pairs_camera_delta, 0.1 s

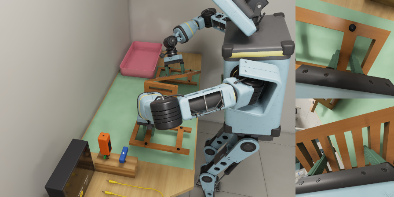R 176 -147 1482, 17 98 11, -75 6 66, 102. L 6 179 1222, 0 77 64, -98 -13 16, 30. Base. Camera 992, 0 -77 -64

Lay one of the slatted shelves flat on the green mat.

R: position x=+0 y=+14 z=+15 rotation rx=+6.1 ry=-6.8 rz=-0.5 grip=-36 | L: position x=+2 y=+23 z=+21 rotation rx=+0.4 ry=+0.3 rz=-0.4 grip=-19 | base forward=+0 left=+0 turn_left=+0.0
